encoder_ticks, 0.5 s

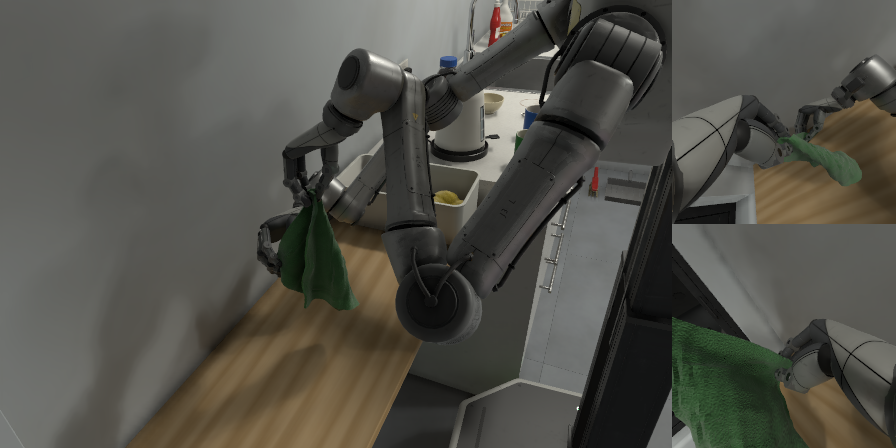R joints 59 1 -90 50 23 23 111, 577 320 214, -48 81 -34, 83 54 12, 0, tips 18 47 132, 26 60 134, 6 59 135, -11 55 131. L joints 21 43 -14 145 32 -116 44, 499 306 372, -4 10 -99, -100 0 4, 0, tips 19 -50 131, 24 -65 136, 6 -61 135, -11 -56 131. Torso joints 927. Camera 139 1014 818, 35 -77 -54, -92 -38 -6
2714,2061,1020,2617,2314,2306,3309,0,18,47,132,26,60,134,6,59,135,-11,55,131,2292,2533,1888,3693,2414,733,2549,0,19,-50,131,24,-65,136,6,-61,135,-11,-56,131,927

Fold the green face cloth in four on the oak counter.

2697,2144,1059,2767,2267,2174,3297,0,21,74,118,22,44,127,6,51,130,-11,55,131,2290,2551,1886,3682,2432,775,2543,0,21,-73,120,22,-44,127,6,-50,130,-11,-56,131,928
